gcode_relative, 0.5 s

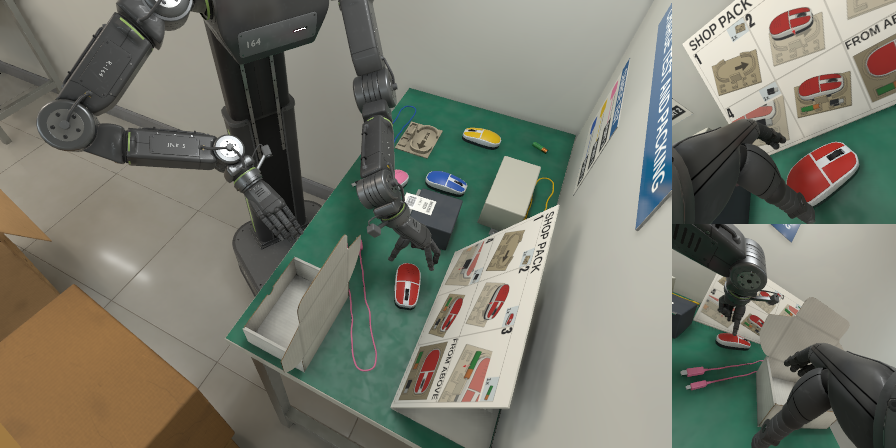R 414 -157 938, 30 25 -92, 95 5 32, 81, tips 13 -10 103, 18 89 104, 3 90 105, -11 90 102, -24 88 86. L 615 52 876, 13 -12 -98, -70 -72 -1, 80, tips 13 7 104, 20 -86 106, 5 -85 106, -8 -33 55, -18 -32 50. Base. Camera 982 -366 1676, -54 32 -78, 52 85 -1

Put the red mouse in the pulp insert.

T2 G91 G1 X0.4 Y-2.5 Z-33.1 A0.1 B0.0 C0.9 S80.0
